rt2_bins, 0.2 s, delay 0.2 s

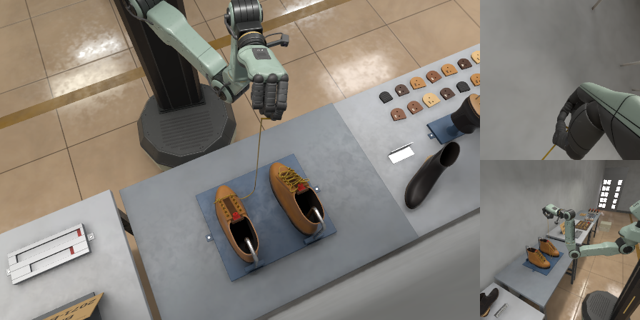R 723 244 553, 76 -18 -63, 65 14 75, 0, tips 22 48 128, 25 63 131, 8 54 76, -14 52 67. Camera 1082 100 1236, -38 8 -92, 23 97 -2

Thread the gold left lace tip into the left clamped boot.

0 130 123 91 128 128 130 254 128 128 128 128 128 128 128 128 128 128 128 128
